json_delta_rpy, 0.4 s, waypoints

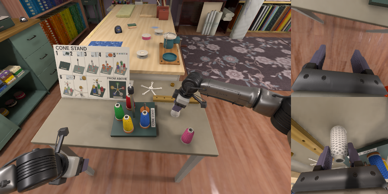R 585 -334 76, 13 16 -98, -78 63 0, 41. L 455 165 99, 30 -12 -95, -41 -91 -1, 66. Base. Head -20 47. Camera 235 -27 605, 64 -23 -73, -34 -94 0

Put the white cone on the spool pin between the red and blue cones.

{"right": {"position": {"x": 0.0, "y": 0.0, "z": 7.5}, "grip": 0.37}, "base": {"forward": -0.1, "left": 0.0, "turn_left": 0.0}, "head": {"pan": 0.2, "tilt": 0.1}}
